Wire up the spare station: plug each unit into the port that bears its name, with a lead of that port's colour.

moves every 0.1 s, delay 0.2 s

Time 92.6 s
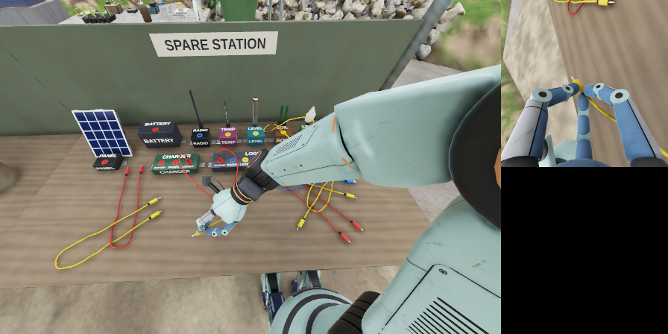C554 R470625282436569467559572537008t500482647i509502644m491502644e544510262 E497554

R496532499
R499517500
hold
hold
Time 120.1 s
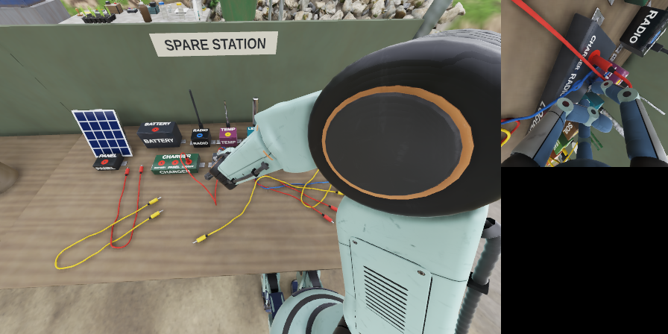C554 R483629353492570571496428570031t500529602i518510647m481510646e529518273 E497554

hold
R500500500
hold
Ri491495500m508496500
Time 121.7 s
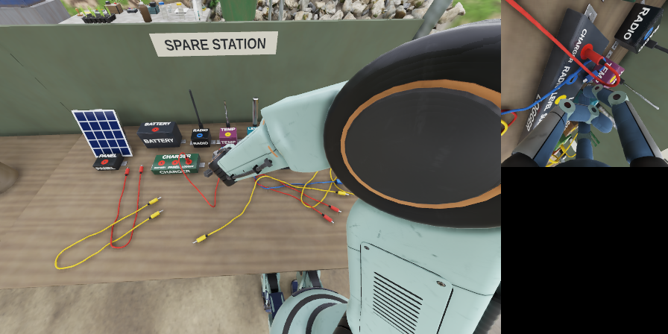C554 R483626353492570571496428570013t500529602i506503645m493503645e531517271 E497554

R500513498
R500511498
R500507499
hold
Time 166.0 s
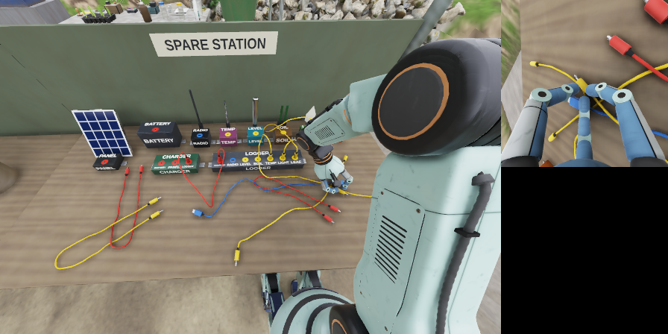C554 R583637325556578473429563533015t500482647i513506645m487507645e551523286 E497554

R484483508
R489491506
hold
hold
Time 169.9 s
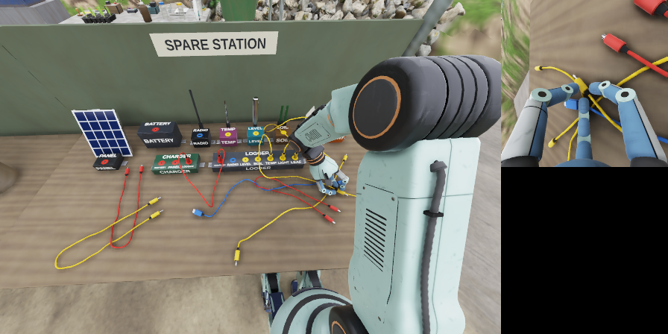C554 R583640325563570466439572534019t500482647i515508646m484508646e549529292 E497554

hold
Ri491497495m510498495
Ri491499496m509500496
hold
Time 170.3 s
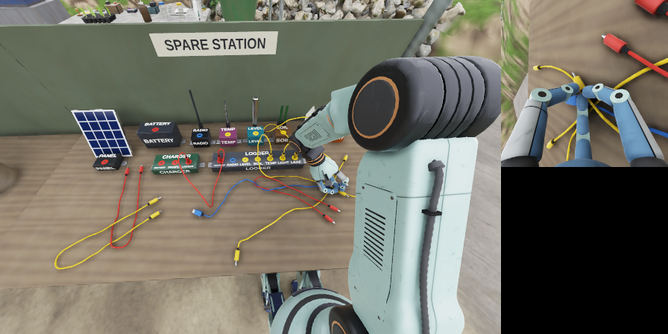C554 R583641325563570465439572534006t500482647i507501642m492500643e549529293 E497554

hold
Ri492499496
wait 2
R498484500
R495466500501500500500
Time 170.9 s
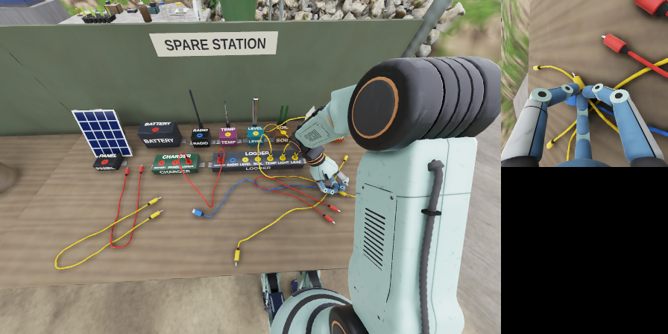C554 R583641325563570465439572534006t500482647i507501642m492500643e549529293 E497554

R489453500507500500500
R483449501513499500500
R476450502518497502500
R470454504522497503500
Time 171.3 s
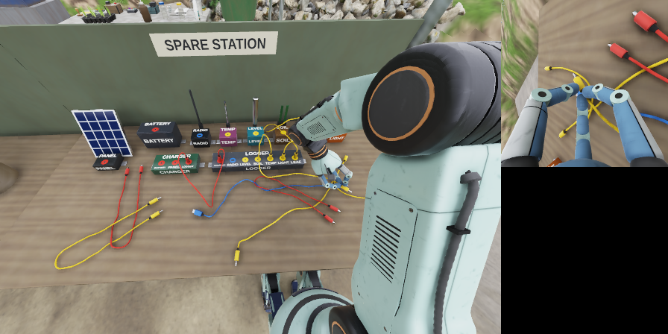C554 R581628325563571468439570537006t500482647i507501642m492500643e549522284 E497554

R466458506525497504500
R463464508525497506500
R460468511524497508500
R457471513523498510500
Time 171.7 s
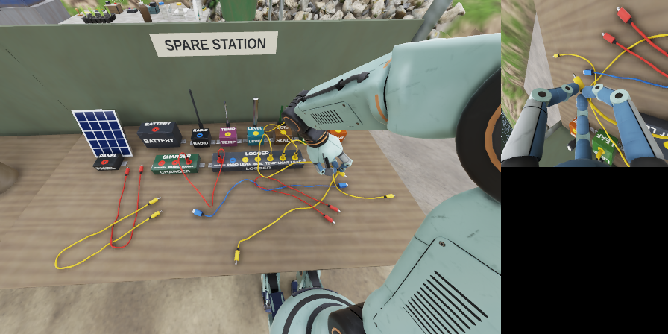C554 R568608328560580496434553554006t500482647i507501642m492500643e550509261 E497554

R456476515522499512500
R455479517521499513500
R453481519520500514500
R453485521518501515500
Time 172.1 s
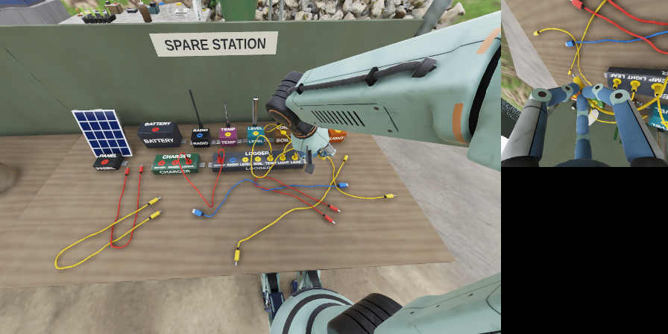C554 R550596334549583527427522565006t500482647i507501642m492500643e553505247 E497554

R451488524516502517500
R451492526514503517500
R452495528513504517500
R453499530512505517500
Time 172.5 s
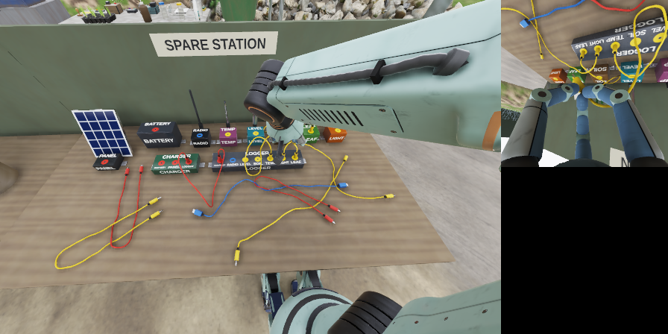C554 R528589343531582549428487568006t500482647i507501642m492500643e554505246 E497554

R454503531510506518500
R455506533509506518500
R457510535508506518500
R459514536507507517500
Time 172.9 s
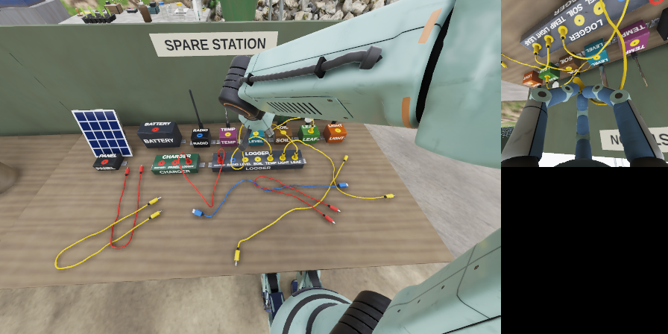C554 R507587356515578561441458569006t500482647i507501642m492500643e548507254 E497554

R460520537505507517500
R463526537504506516500
R469533534502505512500
R476539530501504507500
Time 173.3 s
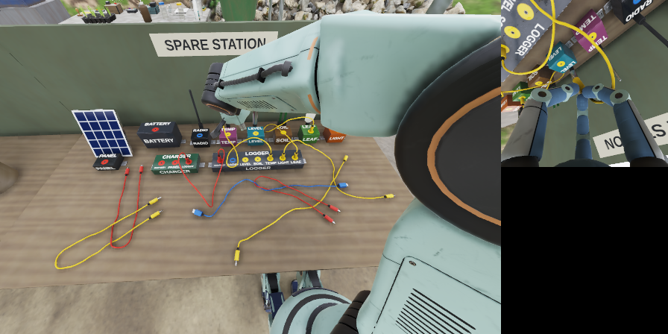C554 R488593371502574567462439569006t500482647i507501642m492500643e538513267 E497554

R486538521501502503500
R494533512
R499521505
R500511502
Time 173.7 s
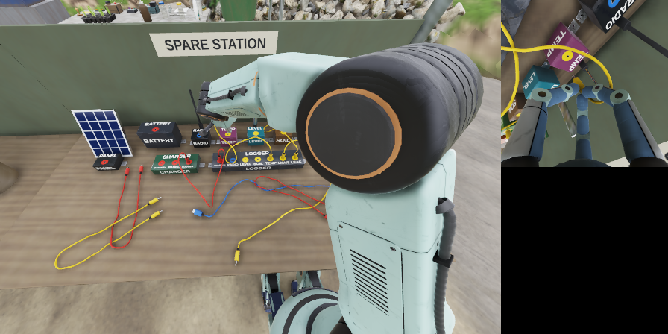C554 R477607383497573568474434570006t500482647i507501642m492500643e528523279 E497554

hold
hold
hold
R500504499500500502500
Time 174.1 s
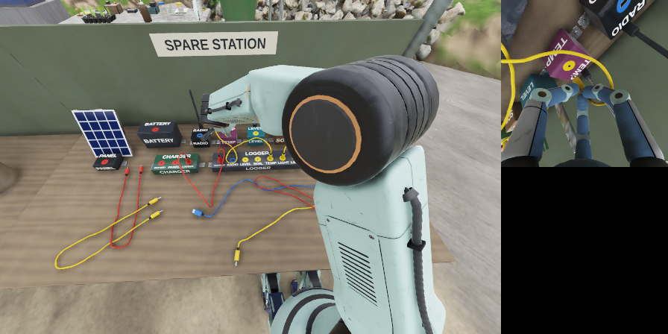C554 R476613385497573569474433570006t500482647i507501642m492500643e526525282 E497554

R499508498499500503500
R498509498499500504500
R498508499500500504500
R500506501
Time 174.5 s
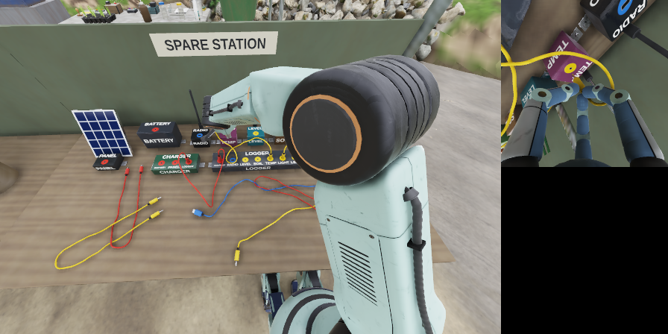C554 R476615384495573568475433570006t500482647i507501642m492500643e526526282 E497554

R502506503
R502505504
R502505504
R501507501
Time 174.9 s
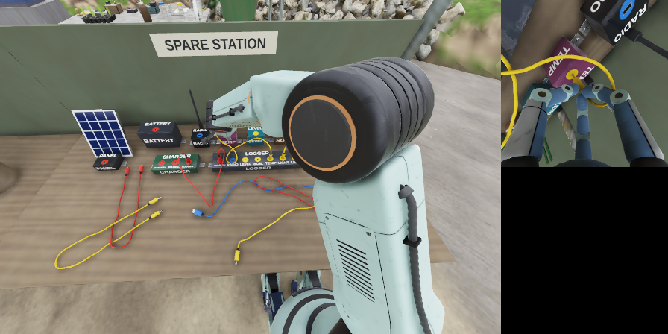C554 R476618384493573568477432570006t500482647i507501642m492501643e526526283 E497554

R500508499
R500507498
hold
hold
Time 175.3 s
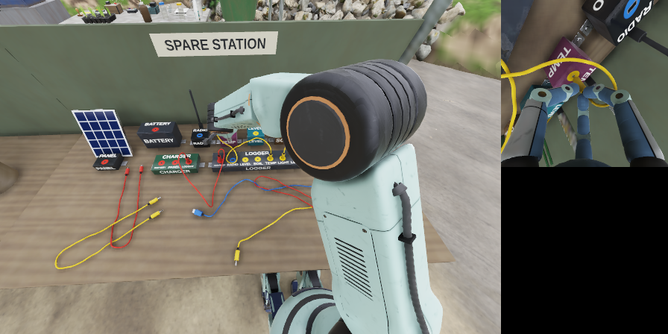C554 R476619385493573568478432570006t500482647i507503643m493502643e526527284 E497554

Ri492496495
hold
R501505501
R501507500
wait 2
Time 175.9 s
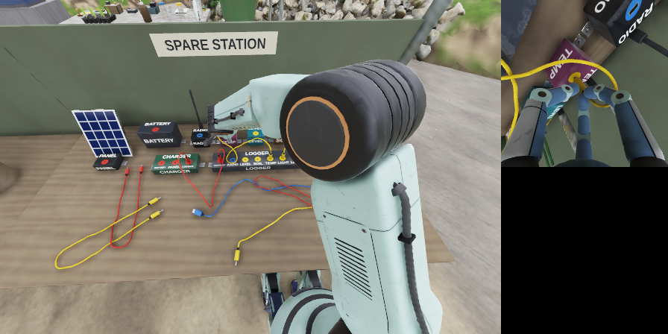C554 R476620385492573568478432570006t500482647i507504643m493502643e526527284 E497554

hold
hold
R501510499
R501516498
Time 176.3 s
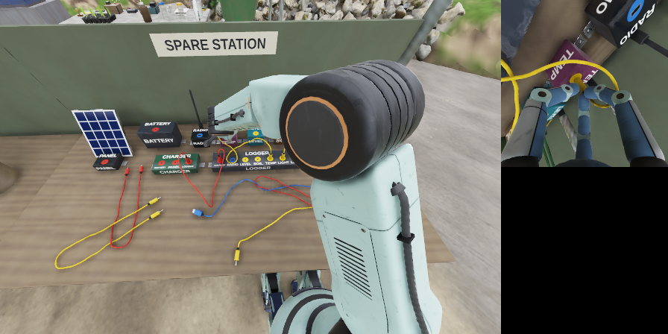C554 R476621384492573568478432570006t500482647i507504643m493503643e526527285 E497554

R501519498
R502522498
R501521500498500499500
R501519502
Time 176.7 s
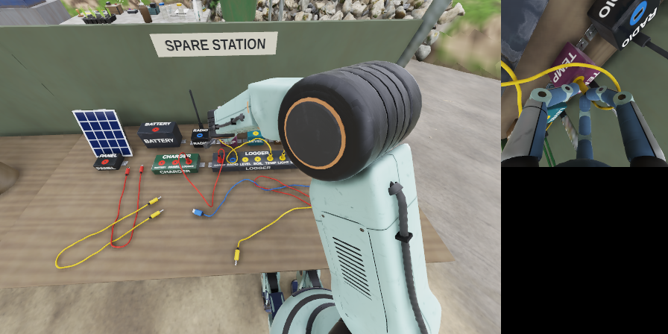C554 R476622384492572569478431569011t500482647i506509643m491507644e525528285 E497554

hold
hold
R501510505
R500503507
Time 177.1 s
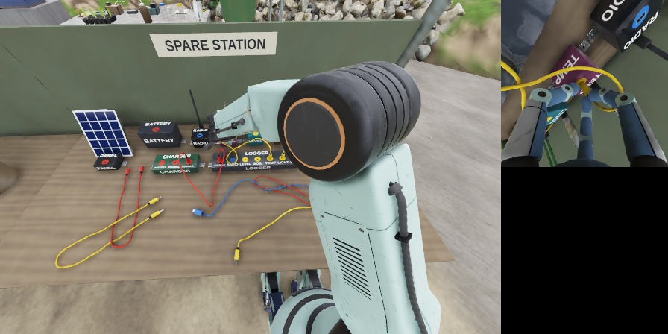C554 R476623383492571570478430568015t500482647i506513643m490510645e525528285 E497554

R499499507
R499497505m511495494
R500498503i492496496m510499495
Ri492499497m509502496
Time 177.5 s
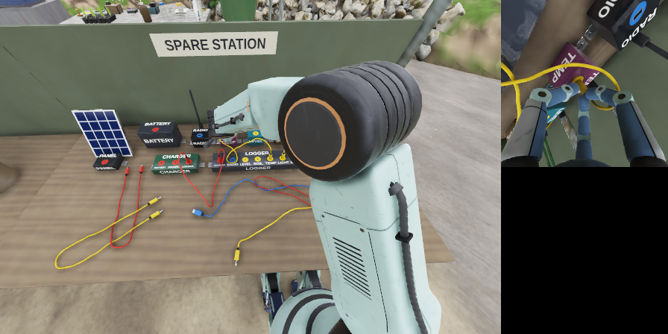C554 R476622384492572569478432569008t500482647i506505642m491503644e525528285 E497554

Ri492500497
Rm509502497
Ri510507505m492509504
R500499500i512508505m491510504
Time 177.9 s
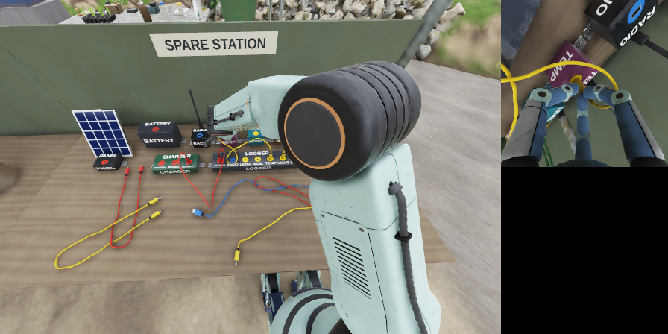C554 R476621384493573568477432570006t500482647i506503642m492501643e525528285 E497554

R500497498i514509506m489511504
R501487489i506503502m495504501
R503477479500500499500i500499500m500499500
R507470472499497493500i497498499
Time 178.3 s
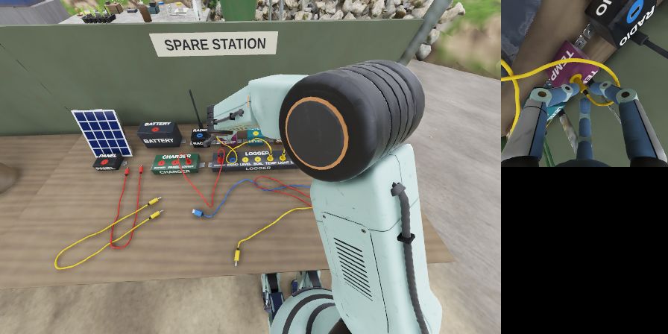C554 R476620383493573568477433570023t500482647i518511648m483511647e526527284 E497554

R512469470498495486500
R518475473495493480500
R522482476493492475500
R527487477490491474500
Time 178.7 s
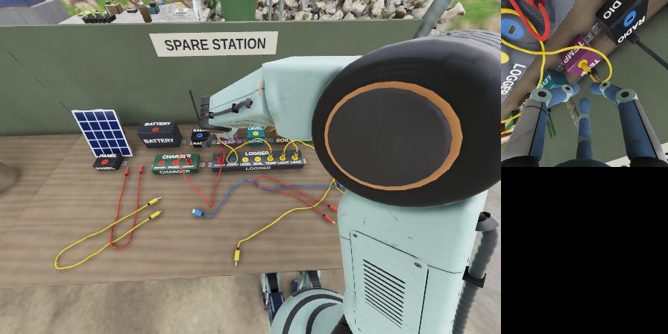C554 R480607372499574567464437569021t500482647i516509647m484509647e530519275 E497554

R532490475487491475500
R537493474484492477500
R539496473482493478500
R540498473481494480500
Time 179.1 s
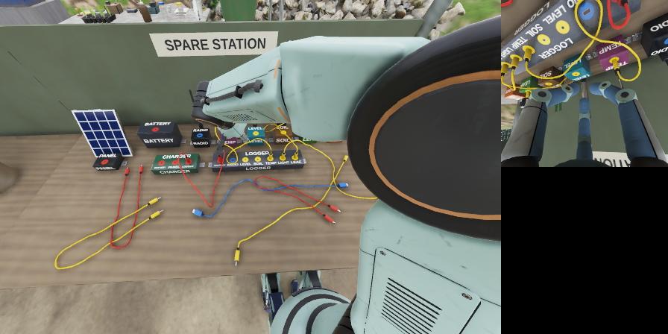C554 R493602361519580556437466570020t500482647i516509647m484509647e534515269 E497554

R542500472481495483500
R544502471480496485500
R545504471479497486500
R543506472478498487500
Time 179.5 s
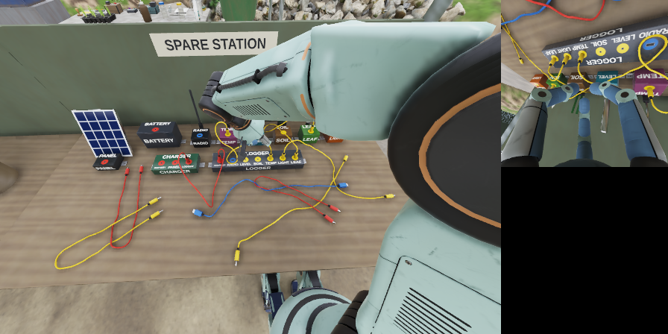C554 R511601349537585537426503567020t500482647i516509647m484509647e538512266 E497554

R544509471477499488500
R545511471477501490500
R544513472477502491500
R543516474477503492500
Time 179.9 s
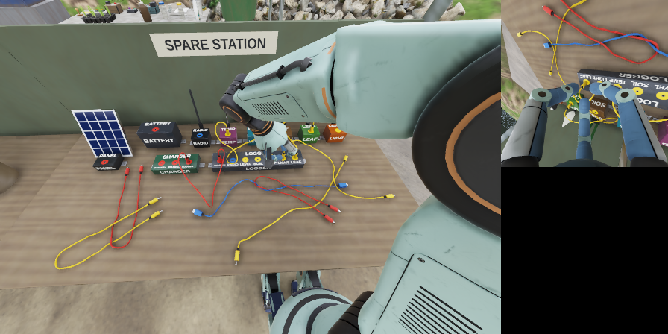C554 R531604336552585511428537558020t500482647i516509647m484509647e542511265 E497554

R543519474476505493500
R541523475476506494500
R539528476478506495500
R535534478485505497500
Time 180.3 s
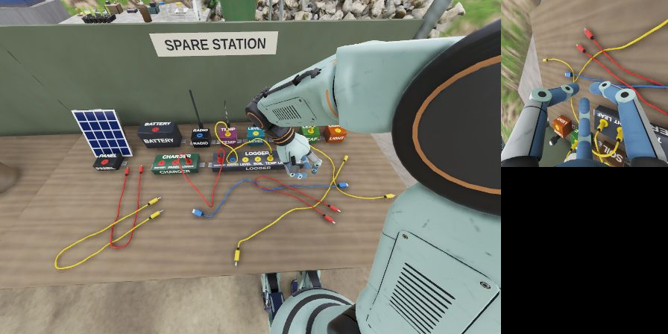C554 R550611323560577480436562545020t500482647i516509647m484509647e543513270 E497554

R530537481493502498500
R520535487
R509529494500500500500
R503519497
